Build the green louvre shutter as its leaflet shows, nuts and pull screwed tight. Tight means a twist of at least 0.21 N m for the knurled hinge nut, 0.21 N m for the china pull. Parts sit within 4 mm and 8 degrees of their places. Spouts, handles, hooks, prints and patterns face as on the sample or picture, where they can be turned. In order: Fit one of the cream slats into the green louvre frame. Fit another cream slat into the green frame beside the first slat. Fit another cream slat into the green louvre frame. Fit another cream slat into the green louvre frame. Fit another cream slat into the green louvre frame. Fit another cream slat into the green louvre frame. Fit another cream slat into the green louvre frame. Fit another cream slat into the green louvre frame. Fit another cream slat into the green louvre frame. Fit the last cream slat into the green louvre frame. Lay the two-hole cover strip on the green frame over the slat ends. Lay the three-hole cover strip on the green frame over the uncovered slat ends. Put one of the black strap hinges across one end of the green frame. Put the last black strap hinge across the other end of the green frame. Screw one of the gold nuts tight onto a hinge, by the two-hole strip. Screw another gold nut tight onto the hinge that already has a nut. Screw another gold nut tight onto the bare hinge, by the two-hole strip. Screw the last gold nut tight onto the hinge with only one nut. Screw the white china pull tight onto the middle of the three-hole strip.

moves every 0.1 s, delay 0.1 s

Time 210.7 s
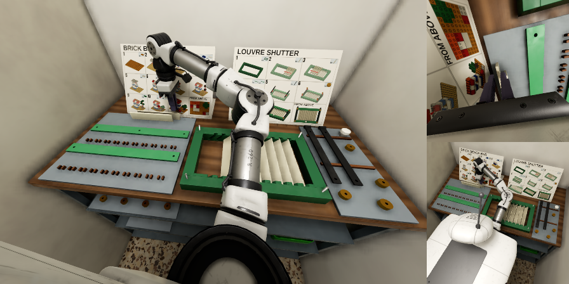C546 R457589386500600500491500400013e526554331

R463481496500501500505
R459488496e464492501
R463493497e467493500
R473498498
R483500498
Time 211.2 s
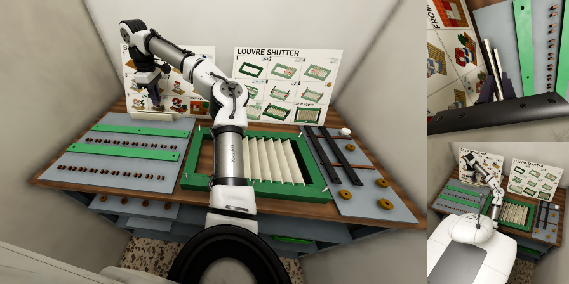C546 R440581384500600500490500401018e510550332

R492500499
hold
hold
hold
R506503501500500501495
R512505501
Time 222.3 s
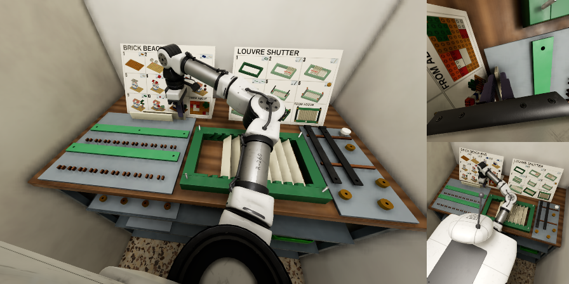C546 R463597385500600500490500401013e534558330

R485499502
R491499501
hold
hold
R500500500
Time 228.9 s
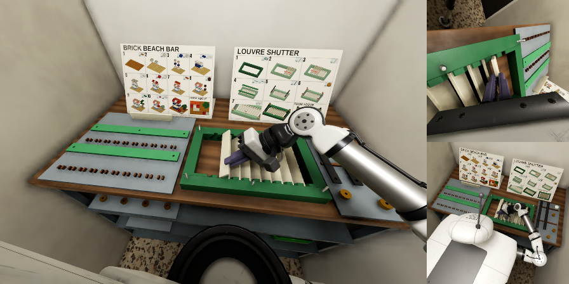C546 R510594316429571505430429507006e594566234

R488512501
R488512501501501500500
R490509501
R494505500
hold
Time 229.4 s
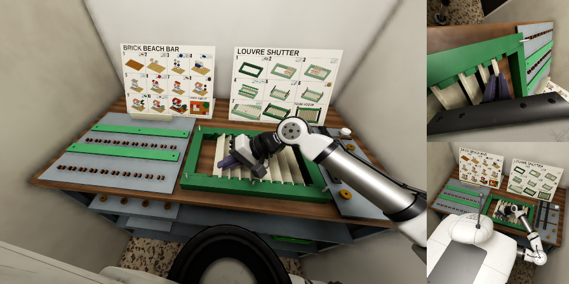C546 R505599316429571506430429507006e595567236

hold
hold
R500500500500500500510
R500500500500500500505
hold
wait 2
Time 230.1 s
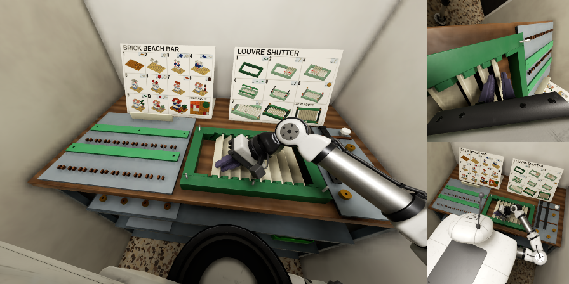C546 R505599316429571506430429507015e595567236

hold
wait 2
R504496500
R506490500e499494495
R503480503500499499500
R495471507500497498500
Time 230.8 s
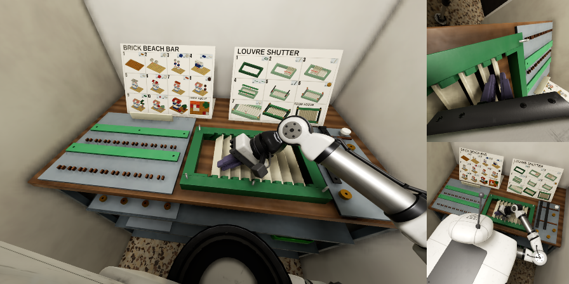C546 R507597316429571506430429507011e594565236

R483466515500489495500
R471465522500482491507
R460473529501475487500
R455484533502471486500
R454494535504470486500
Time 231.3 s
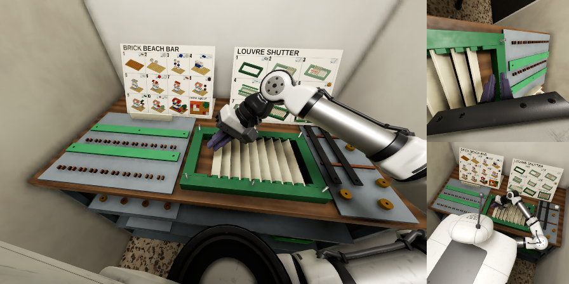C546 R494581326441580489421440485011e587549272

R454499536506471486500e452499597
R453502538508471486500e444508591
R453504540508470487500
R453503541510469488500
R453502541512469489500
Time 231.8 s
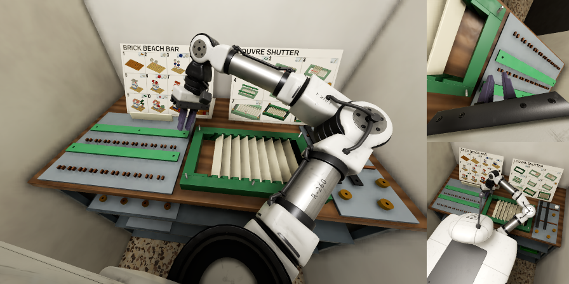C546 R471581345472593475430463439018e557548314

R452502543513470490500e427490539
R452503544514470492500e428491530
R451502544515469493500e431495523
R452502544515470495500e435499517
R454502541512476497500e439501512
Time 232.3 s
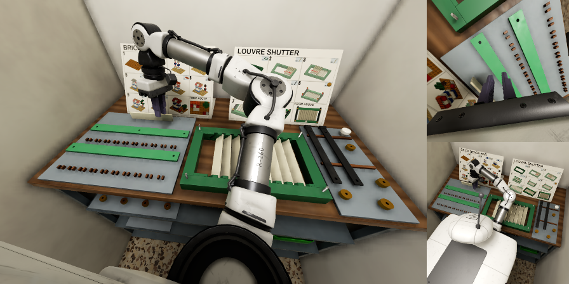C546 R448581364495599487465486408018e528544327

R459502537509484498500e446503507
R470502528506491499500
R481502518
R492502510
hold
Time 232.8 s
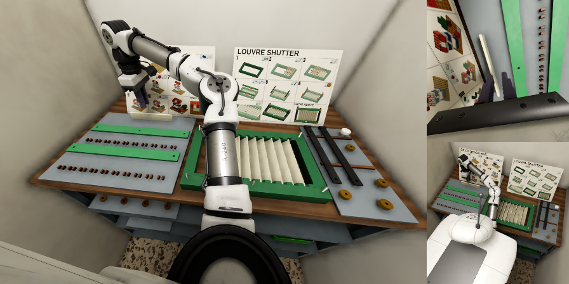C546 R430581379500600499490499401018e503546331

hold
hold
hold
R501506503
R502513505
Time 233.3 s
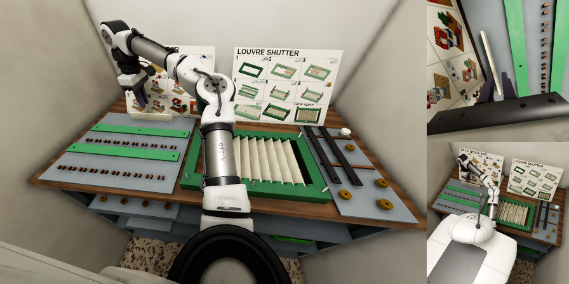C546 R429582380500600500490500401018e502546331

R503522508500499500500
R504526509
R503525507e505510503
R502520504
R501515501
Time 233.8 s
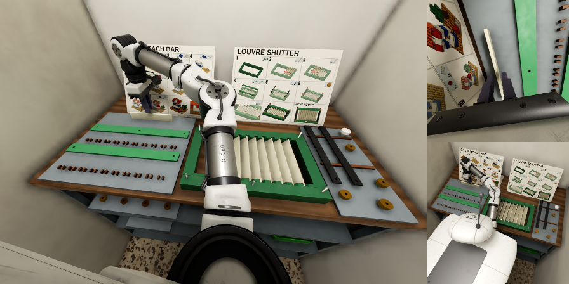C546 R431593384500600500491500400018e504551333

R500513501
R500508500
hold
hold
hold
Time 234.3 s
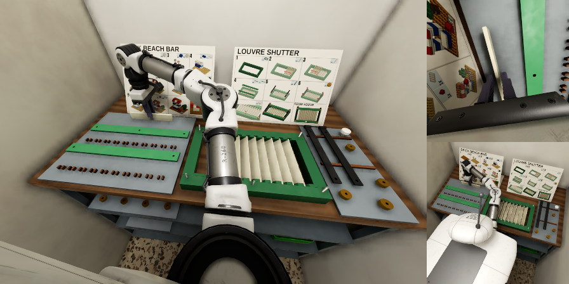C546 R431597384500600500490500400018e505553334

hold
R500500500500500500482
hold
hold
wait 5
R500494500
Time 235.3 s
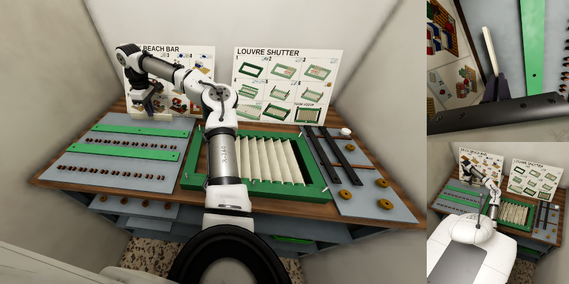C546 R431597384500600500490500400006e505553334

R500486500
R500473500
R501465499500501500500e492482494
R509465493499503500500
R519470486497506500500
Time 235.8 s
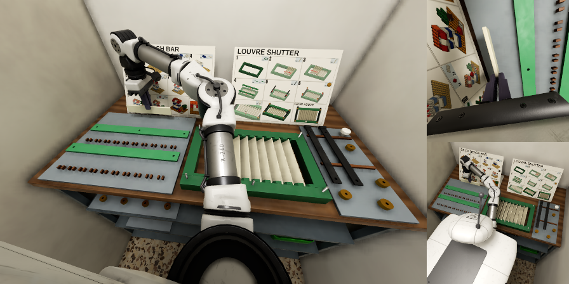C546 R431586384500600500490500401006e503549332

R533480476493514501500
R542487467489522503500e551493493
R547494463486528504500e561497489
R547497462485530505500e564500485
R545499463486530507500e567505481
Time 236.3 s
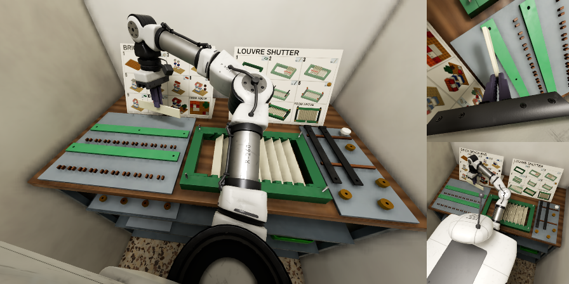C546 R452578368492598484454482413006e529544327

R545500463487530509500e570507474
R545499464487530510500e571510467
R544499464488530511500e570512459
R544498465490530512500e569515451
R544499466491530513500e567518442
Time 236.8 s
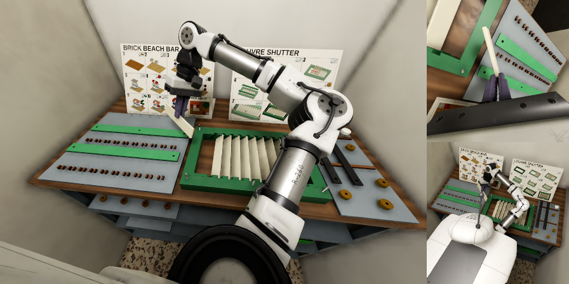C546 R472577351468591476425459448006e557547314

R545499467492530514500e563522434
R545500468494530515500e557526426
R545504469496530515500e550530418
R543509471497529514500e540534415
R537518475498522511500e528535424
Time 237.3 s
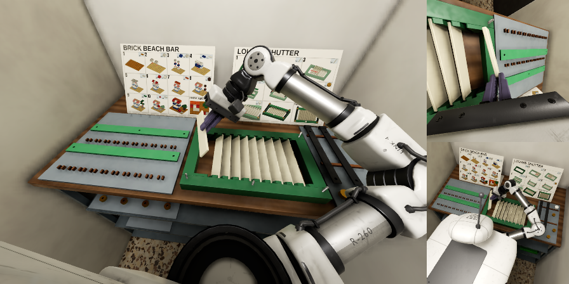C546 R497579334435576495424435499006e591562271

R528524481499515508500
R517523489500507504500
R508518495500503501500
R502510499
R501504500
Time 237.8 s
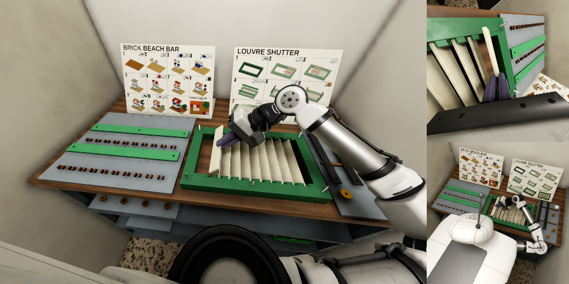C546 R505588329430571504430430510006e596573255

hold
R500500500
hold
R500502500
R500506500
R500509500
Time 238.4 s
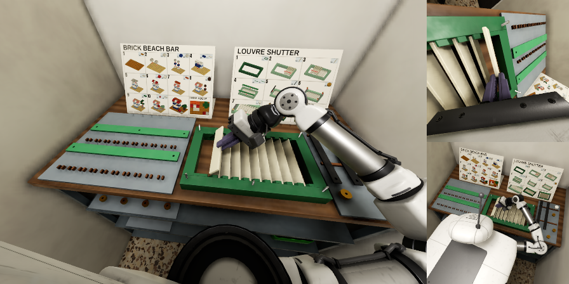C546 R505589329430571504429430509006e596573255

R500510501
R500508502
R499507503501499500500
R498507502e500500501
R495508501501499500500
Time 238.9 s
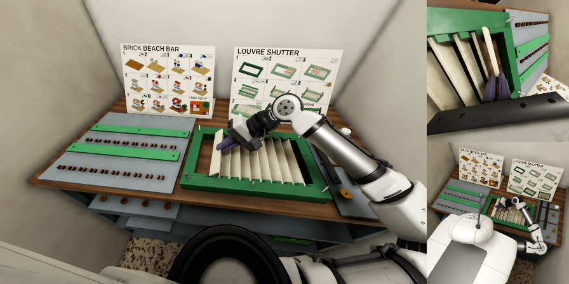C546 R505593330429571504430429508006e596576255

R493509500501500499500
R490511501501501499500
R489511501
R489511500501501500500
R492508500
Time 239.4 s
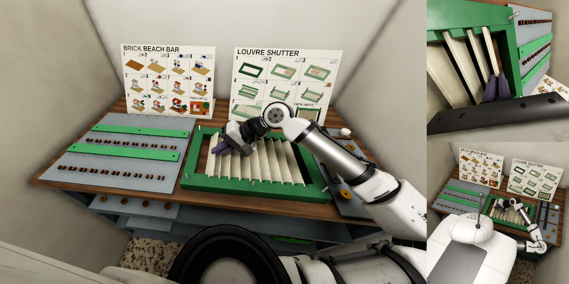C546 R500599330430571506429430507006e596577257

R496504500
hold
hold
R500500500500500500510
R500500500500500500505
hold
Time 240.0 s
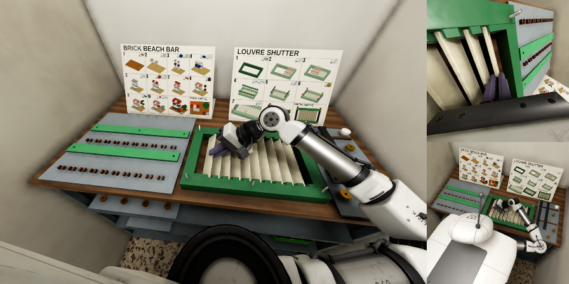C546 R499600330430571507429429507006e596578257

hold
R500500500
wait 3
R504496500
R506491499
R502485499500498499500
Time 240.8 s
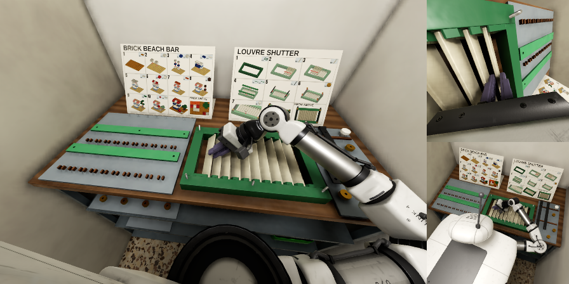C546 R500599330430571507429429507011e596577256

R493481499500495497500e497482515
R483480499500487494500e493474533
R477482498500480490536
R472487498501474487500
R471491498502472486500
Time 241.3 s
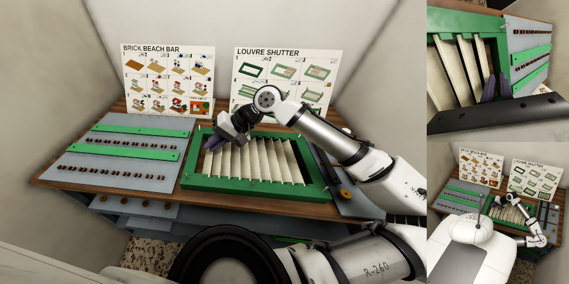C546 R495590329436576496424435495011e593568268

R471495499504471486500e471473557
R471497500505472487500e467473552
R471499500507472487500e463475549
R471500501508471488500e461479545
R471501501509471489500e459481541
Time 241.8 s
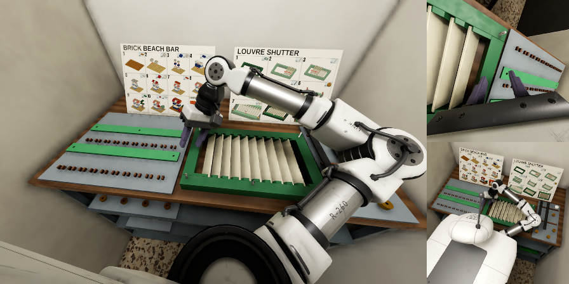C546 R479588328466591476425459448047e573553301

R470501502510472490500e459483536
R469500503511472491500e458484532
R469501504512472492500e459486528
R470501505513472494500e461488523
R469500504513472495500e463490520
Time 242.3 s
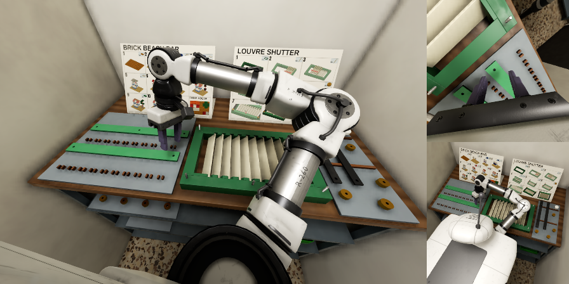C546 R465588330491598482453480414047e556546314

R468500504512475496500e465492517
R468500504510480498500e468493514
R475500503507488499500
R483500502503495500500
R491500501501499500500
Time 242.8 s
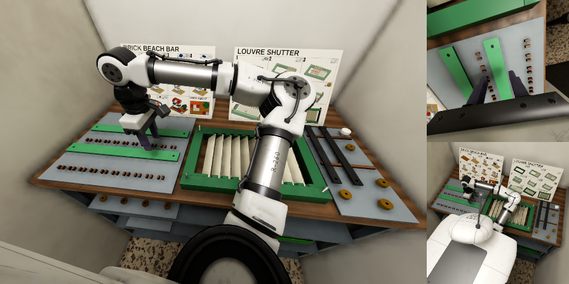C546 R450588331500600499489499401047e539542322

hold
hold
hold
R500506500
R499514500
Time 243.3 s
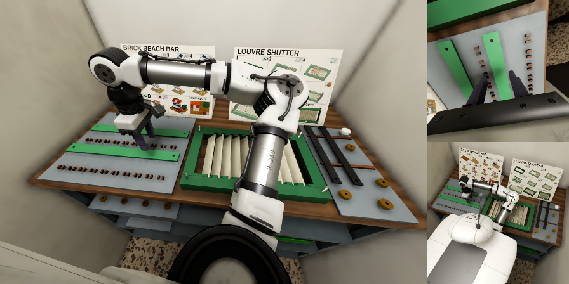C546 R447589332500600500490500401047e537542323

R499523499
R499528499500499500500e502511504
R499526499e502509503
R500520500
R500514500
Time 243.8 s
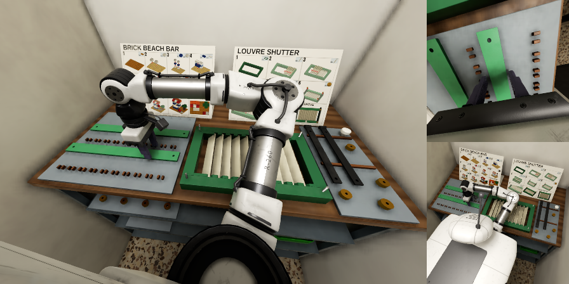C546 R447600331500600500491500400047e538546325

R500511500
R500506500
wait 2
R500500500500500500460
R500500500500500500460
R500500500500500500460
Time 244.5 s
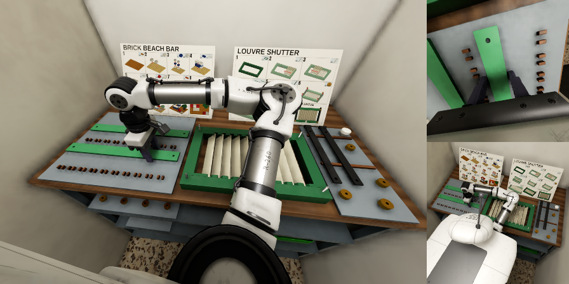C546 R447603331500600500490500400047e538548325

hold
R500500500500500500460
R500500500500500500490
R500500500500500500490
R500500500500500500490
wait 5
R500493500
R500485500
R500470500e499486495
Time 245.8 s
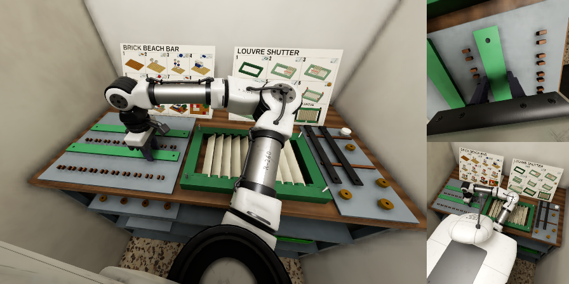C546 R447602331500600500490500400039e538548325

R501460500e499482493
R506458501e504483491
R515465503e511489489
R531478506e526498486
R544489508e538506483
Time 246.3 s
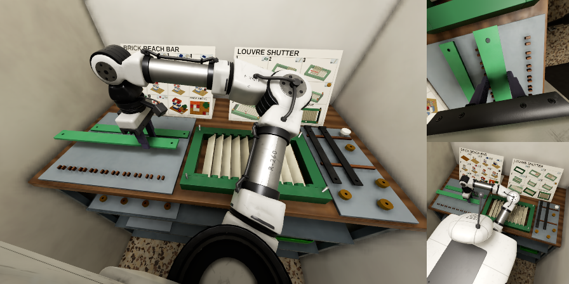C546 R450585332500600500491500400039e539541322

R553497510499500501500e545512480
R556500511e546515477
R557501511e544515474
R558500510
R557500510e538514470
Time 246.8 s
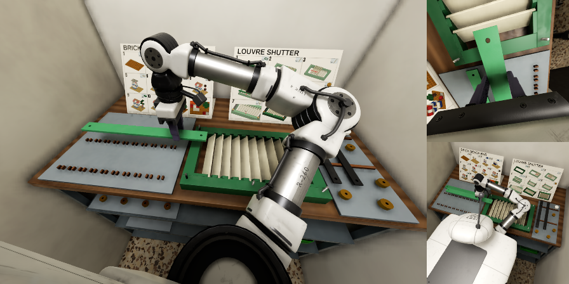C546 R475583337499600499491499400039e560546311

R558500511e535503463
R557500511e532500461
R557499511e528503464
R557500511500500501500e524500462
R558500511e520499464
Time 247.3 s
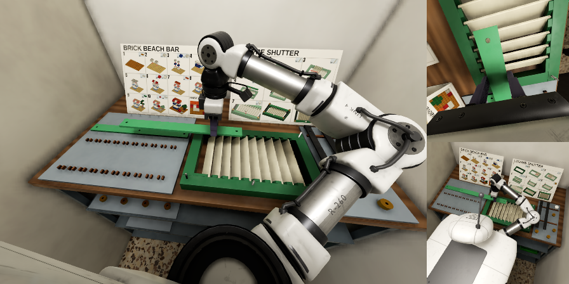C546 R504583343499600500491499400039e577550294

R557500510e517502468
R556500510e513497469
R557500510e510496472
R558499510e509502478
R557501511e509509484
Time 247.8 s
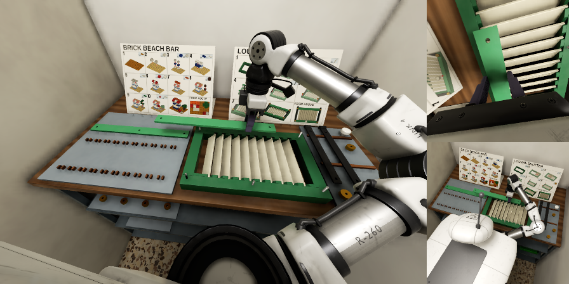C546 R533583348498600499491499400039e585549278

R556503511e507508487
R550506509e504498486
R542509508e502495488
R529510505e502498492
R516510503e502504497
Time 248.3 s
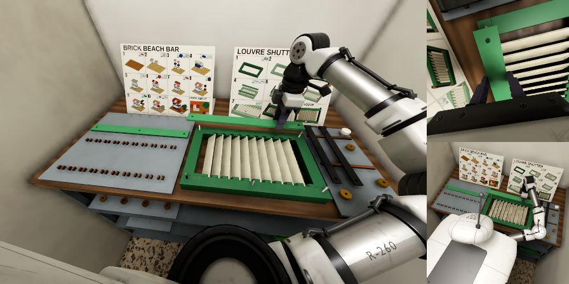C546 R561586354498600499491499400039e588551270

R506507502
hold
hold
hold
R500499500500500501500
R500500499
